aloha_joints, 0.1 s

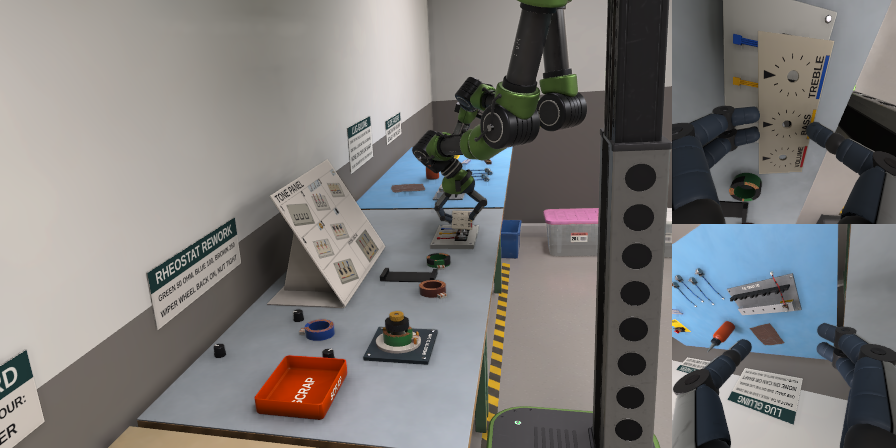R joints 42 -16 119 -46 -58 -104, 341 -558 230, 31 -39 -87, 23 91 -33, 73, tips 0 -46 145, 12 44 147, -12 44 146. L joints -48 12 69 36 -105 54, 303 -135 62, -3 -6 -100, -100 -9 4, 45, tips 0 31 129, 12 -31 131, -12 -31 131. Torso joints 836. Base. Camera 125 1587 572, 30 -91 -28, -96 -28 -9
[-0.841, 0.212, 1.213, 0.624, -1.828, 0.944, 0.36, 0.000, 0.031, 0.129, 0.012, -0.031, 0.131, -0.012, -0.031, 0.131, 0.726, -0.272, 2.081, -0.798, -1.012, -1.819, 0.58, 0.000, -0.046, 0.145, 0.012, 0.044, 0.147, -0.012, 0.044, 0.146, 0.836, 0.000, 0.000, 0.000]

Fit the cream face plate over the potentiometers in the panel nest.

[-0.881, 0.381, 0.920, 0.602, -1.855, 0.870, 0.24, 0.000, 0.024, 0.127, 0.012, -0.026, 0.130, -0.012, -0.026, 0.130, 0.727, -0.274, 2.084, -0.798, -1.011, -1.819, 0.58, 0.000, -0.045, 0.145, 0.012, 0.045, 0.147, -0.012, 0.045, 0.146, 0.836, 0.000, 0.000, 0.000]
